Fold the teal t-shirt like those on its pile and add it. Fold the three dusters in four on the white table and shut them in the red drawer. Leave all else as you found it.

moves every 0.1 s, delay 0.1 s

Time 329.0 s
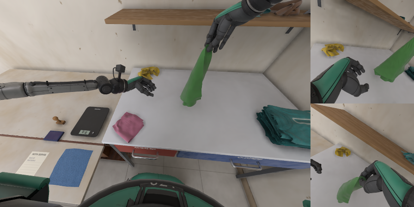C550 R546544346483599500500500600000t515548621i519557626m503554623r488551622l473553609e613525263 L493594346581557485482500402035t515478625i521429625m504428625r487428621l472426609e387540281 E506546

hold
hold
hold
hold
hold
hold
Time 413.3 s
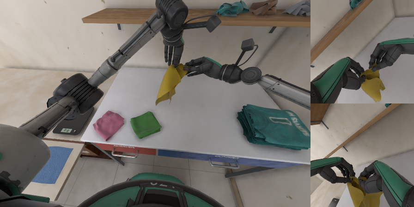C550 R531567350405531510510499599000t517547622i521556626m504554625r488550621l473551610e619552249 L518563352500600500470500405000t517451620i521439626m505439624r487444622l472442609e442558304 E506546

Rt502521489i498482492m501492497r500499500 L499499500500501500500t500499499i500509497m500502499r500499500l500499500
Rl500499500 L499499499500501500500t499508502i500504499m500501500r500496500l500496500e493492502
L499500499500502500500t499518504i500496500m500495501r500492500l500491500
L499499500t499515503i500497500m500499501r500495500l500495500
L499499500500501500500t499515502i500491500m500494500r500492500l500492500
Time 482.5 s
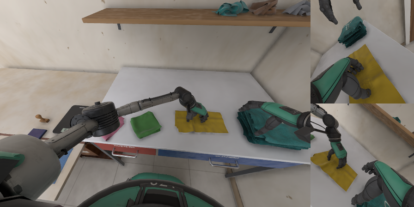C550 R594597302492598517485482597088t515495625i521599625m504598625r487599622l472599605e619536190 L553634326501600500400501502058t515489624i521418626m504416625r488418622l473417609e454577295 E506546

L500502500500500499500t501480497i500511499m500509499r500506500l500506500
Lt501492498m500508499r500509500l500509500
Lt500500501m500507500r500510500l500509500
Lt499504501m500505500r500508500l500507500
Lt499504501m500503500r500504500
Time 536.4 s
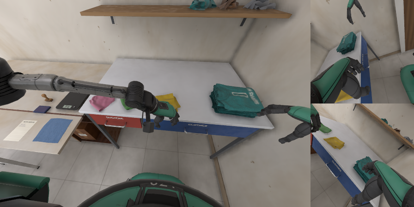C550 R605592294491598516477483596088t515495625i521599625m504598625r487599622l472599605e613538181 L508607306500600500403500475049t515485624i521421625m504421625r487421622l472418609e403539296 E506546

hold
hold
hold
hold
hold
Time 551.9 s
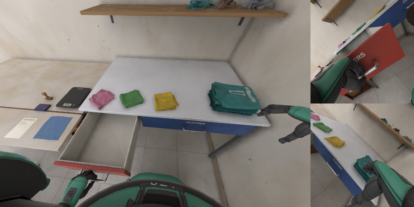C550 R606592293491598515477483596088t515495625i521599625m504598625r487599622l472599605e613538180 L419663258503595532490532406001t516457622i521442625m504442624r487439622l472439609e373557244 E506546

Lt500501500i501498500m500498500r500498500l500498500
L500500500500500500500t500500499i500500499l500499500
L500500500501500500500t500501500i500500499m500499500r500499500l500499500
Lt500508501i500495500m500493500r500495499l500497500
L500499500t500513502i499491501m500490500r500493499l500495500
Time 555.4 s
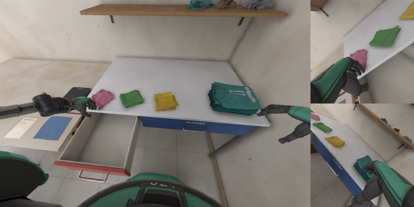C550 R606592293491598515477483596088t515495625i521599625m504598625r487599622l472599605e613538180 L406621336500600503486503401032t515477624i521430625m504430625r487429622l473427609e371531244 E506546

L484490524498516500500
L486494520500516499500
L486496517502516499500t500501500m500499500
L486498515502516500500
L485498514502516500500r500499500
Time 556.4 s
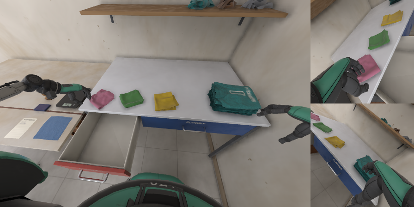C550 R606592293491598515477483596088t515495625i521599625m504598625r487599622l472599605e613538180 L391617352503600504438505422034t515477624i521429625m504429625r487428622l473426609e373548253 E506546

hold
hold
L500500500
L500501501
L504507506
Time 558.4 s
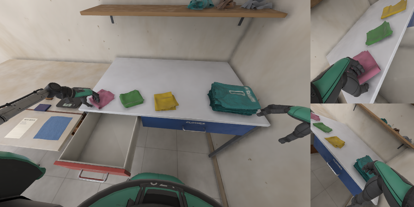C550 R605592293491598516477483596088t515495625i521599625m504598625r487599622l472599605e613538181 L395633360503600504439505421034t515478624i521429625m504429625r487428622l473426609e380562262 E506546

Lm501499500
Lm501499501
hold
Lt500500501
L500506499t500499500m499500500r500504500l499504500
L499506498t500493499i499503500m500502500r500505500l499506500
L499506497501500499500t501486497i499507499m500504499r500505500l500505500
L498506497t502478494i499511497m500506498
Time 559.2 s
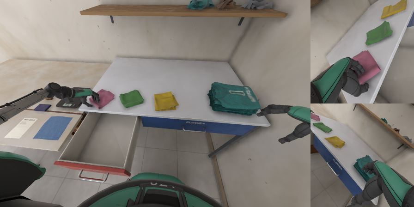C550 R605592293491598516477483596088t515495625i521599625m504598625r487599622l472599605e613538181 L394633360503600504439505421031t515476624i521430625m504430625r487432622l472431609e380562262 E506546

L498505497501500499500t502481495i500510498m500506499r500502500l500502500
L498504497t502482494i500511498m500507499r500503500l500503500
L498503496t501486495i500510498m500507499r500504500l500504500
L498504496500500500500t501490496i500510497m500506499r500504500l500504500
L498504497501500499500i500510497m500505499r500504500l500504500
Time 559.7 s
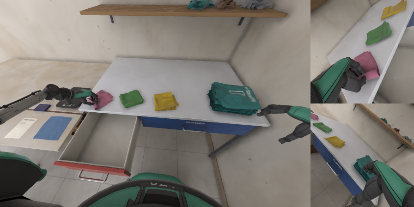C550 R605592293491598516477483596088t515495625i521599625m504598625r487599622l472599605e613538180 L394633359504600506439507421001t517455619i521439624m504438623r487437622l473435609e379561260 E506546

L498504497t500492497r500504500l500504500
L497504496t500491496i499510497m500505499
L497504496500501499500r500502500l500502500
L497504496501500499500t501487494i499513496m500506498r500502500
L497504497502500499500t501486494i500514496l500501500
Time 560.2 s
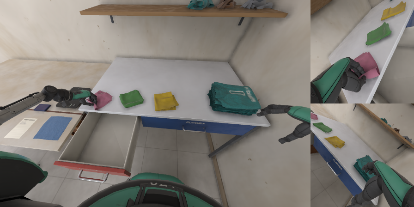C550 R605592293491598516477483596088t515495625i521599625m504598625r487599622l472599605e613538180 L393633358507599508439511422000t517455620i520439624m504440624r487442622l473440609e378561259 E506546

L497504497501500499500t501485493m501506498l500501500
L498504497501500499500t501484493i500515495m501507498r500501500l500502500
L498504497501500499500r500502500
L498504497501500499500m500507498l500502500
L499504497501500499500t501483492i498516495m500508498r500502500
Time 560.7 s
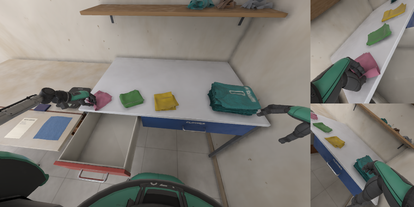C550 R606592293491598516477483596088t515495625i521599625m504598625r487599622l472599605e613538180 L393633357509599512439515422000t518454620i522439625m504441624r487444622l473442609e378561257 E506546

Li498516494
Lt501482491i499517494r500502500l500501500
Lm501508497l500502500
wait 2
Lm500508497
L500501499
L500496500t500481491
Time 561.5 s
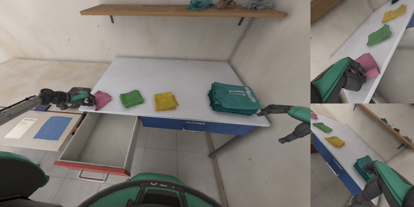C550 R606592293491598516477483596088t515495625i521599625m504598625r487599622l472599605e613538180 L393633357509599513440516422000t518455621i522440625m504442625r487446622l473445609e377561256 E506546

L500490501i498517494r500501500
L501485503m500508496
L502481504t501480490i498518493m500509496r500502500l500501500
L503479504499500500500
L504478505498499501500
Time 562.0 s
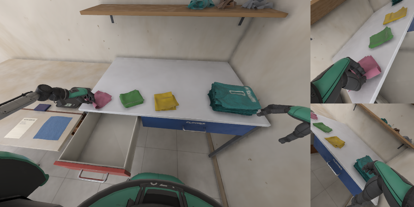C550 R606592293491598515477483596088t515495625i521599625m504598625r487599622l472599605e613538180 L393627358509599512440516422000t518455621i521440626m504443625r487447622l473445609e377558256 E506546

L505477506i499519493
L506476506499498501500t501479490
L505476505499498501500
L505475503498498501500m501509496l500501500
L504475500498498501500
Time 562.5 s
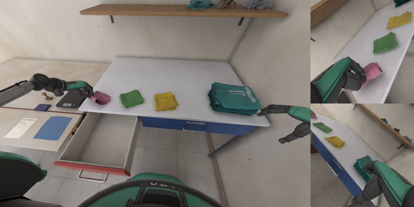C550 R606592293491598515477483596088t515495625i521599625m504598625r487599622l472599605e613538180 L396616360507599510442512420000t517455622i520440626m504443625r487448622l473446609e375554257 E506546

L504474499499497501500r500501500
L504474498499497501500t501478489i500520492
L504475498499497500500
L504478497498497500500
L504484494498496501500m500510496
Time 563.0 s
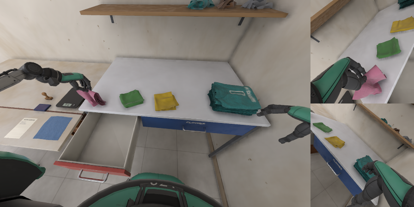C550 R606592293491598515477483596088t515495625i521599625m504598625r487599622l472599605e613538180 L398603360505600508446510417000t519455622i523441626m504442625r487449622l473447609e374548255 E506546

L506487490499495501500t500478489
L506491485499494500500l499501500
L506492479499494500500
L506494476499494500500m501510495r500501500
L506495475499494500500
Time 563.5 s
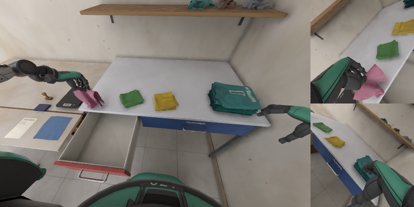C550 R606592293491598515477483596088t515495625i521599625m504598625r487599622l472599605e613538180 L400598353503600507453508412000t519455622i524441626m503443626r487449622l472447609e371539249 E506546

L506498475499494500500
L506500476499495500500e501474484
L506504478499495500500e501479484
L505506479500494500500
L504508479500494500500
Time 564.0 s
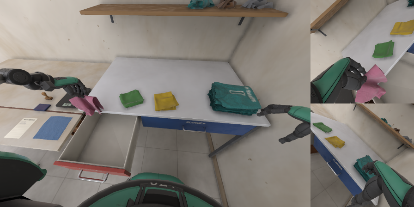C550 R606592293491598515477483596088t515495625i521599625m504598625r487599622l472599605e613538180 L403598341503600506462507408000t519455622i524441626m503444626r487450622l472447609e371524241 E506546

L504512478499494500500
L504510483499496500500
L502506491500498500500
hold
hold
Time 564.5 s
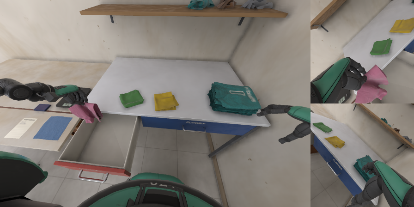C550 R606592293491598515477483596088t515495625i521599625m504598625r487599622l472599605e613538180 L405602333502600507469507405000t519455622i524441626m503444626r487450622l472448609e373516237 E506546

hold
hold
hold
hold
hold
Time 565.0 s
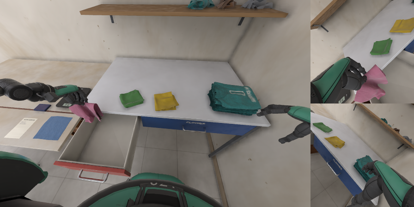C550 R606592293491598515477483596088t515495625i521599625m504598625r487599622l472599605e613538180 L405602333502600507469507405000t519455622i524441626m503444626r487450622l472448609e373516237 E506546

hold
hold
hold
hold
hold
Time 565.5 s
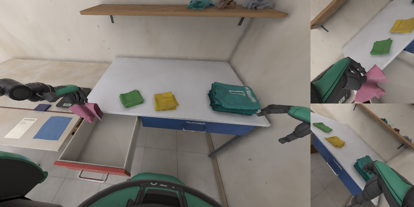C550 R606592293491598515477483596088t515495625i521599625m504598625r487599622l472599605e613538180 L405602333502600507469507405000t519455622i524441626m503444626r487450622l472448609e373516237 E506546

hold
hold
hold
hold
hold
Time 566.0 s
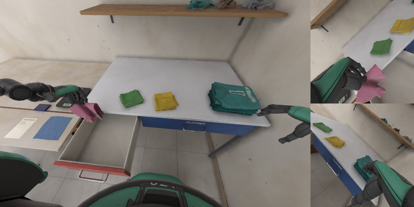C550 R606592293491598515477483596088t515495625i521599625m504598625r487599622l472599605e613538180 L405602333502600507469507405000t519455622i524441626m503444626r487450622l472448609e373516237 E506546

hold
hold
hold
hold
hold
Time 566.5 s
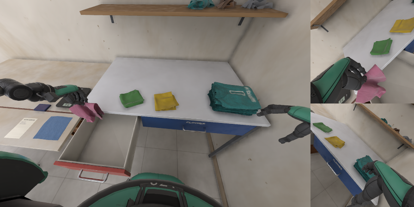C550 R606592293491598515477483596088t515495625i521599625m504598625r487599622l472599605e613538180 L405602333502600507469507405000t519455622i524441626m503444626r487450622l472448609e373516237 E506546

hold
hold
hold
hold
hold
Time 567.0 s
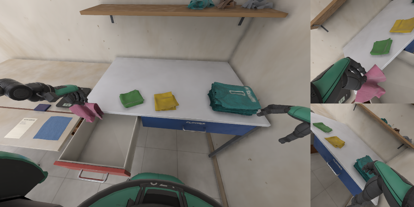C550 R606592293491598515477483596088t515495625i521599625m504598625r487599622l472599605e613538180 L405602333502600507469507405000t519455622i524441626m503444626r487450622l472448609e373516237 E506546

hold
hold
hold
hold
hold
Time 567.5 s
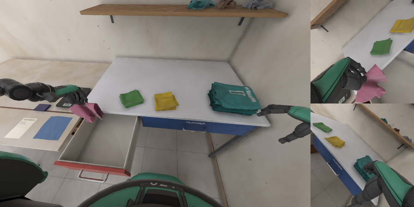C550 R606592293491598515477483596088t515495625i521599625m504598625r487599622l472599605e613538180 L405602333502600507469507405000t519455622i524441626m503444626r487450622l472448609e373516237 E506546

hold
hold
hold
hold
hold
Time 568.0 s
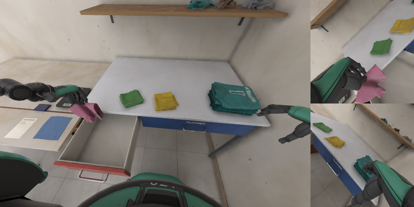C550 R606592293491598515477483596088t515495625i521599625m504598625r487599622l472599605e613538180 L405602333502600507469507405000t519455622i524441626m503444626r487450622l472448609e373516237 E506546

hold
hold
hold
hold
hold
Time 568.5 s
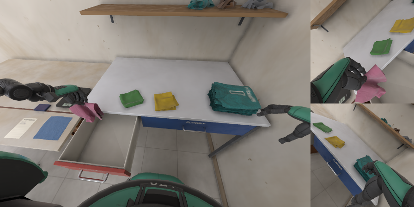C550 R606592293491598515477483596088t515495625i521599625m504598625r487599622l472599605e613538180 L405602333502600507469507405000t519455622i524441626m503444626r487450622l472448609e373516237 E506546

hold
L499509486499502501500
L498519472498505501500
L498525465498507502500
L498524467498508501500
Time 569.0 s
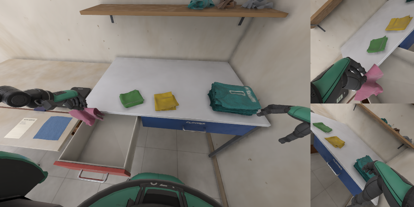C550 R606592293491598515477483596088t515495625i521599625m504598625r487599622l472599605e613538180 L404607326501600505465505407000t519455622i524441626m503444626r487450622l472448609e373514235 E506546

L499525469498506501500
L498524472498504501500
L499524473498504501500
L499523475498504500500
L500522477498504500500
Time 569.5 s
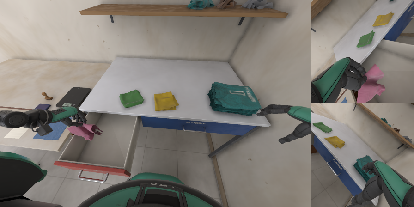C550 R606592293491598515477483596088t515495625i521599625m504598625r487599622l472599605e613538180 L403619311500600502456502410000t519455622i524441626m503444626r487450622l472448609e373513232 E506546

L499521478498503500500
L498520479498504500500
L497519479498505500500
L498517480498505500500
L498516480498505501500
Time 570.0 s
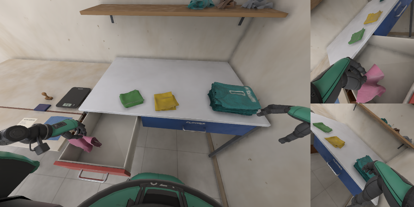C550 R606592293491598515477483596088t515495625i521599625m504598625r487599622l472599605e613538180 L402629300500600499450499413000t519455622i524441626m503444626r487450622l472448609e372520227 E506546

L499516485498505501500
L499517490498505500500
L500517497497503500500
L500517503496501500500
L501516508495500501500
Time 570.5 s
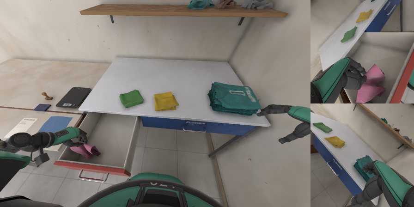C550 R606592293491598516477483596088t515495625i521599625m504598625r487599622l472599605e613538180 L402638295500600495444496417000t519455622i524441626m503444626r487450622l472448609e371526226 E506546

L501516511495500501500
L502516513495500501500
L501516514495500500500
L501516516495500500500
L501515517495500501500
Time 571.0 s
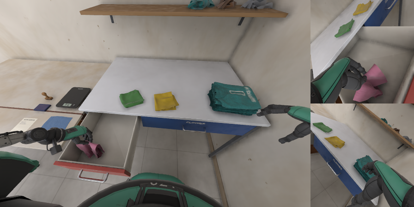C550 R606592293491598515477483596088t515495625i521599625m504598625r487599622l472599605e613538180 L403646301499599486444488418000t519455622i524441626m503444626r487450622l472448609e370532237 E506546

L502515517496500501500
L502515517496500501500
L502516517497500500500
L502515518497500500500
L502514517498500501500
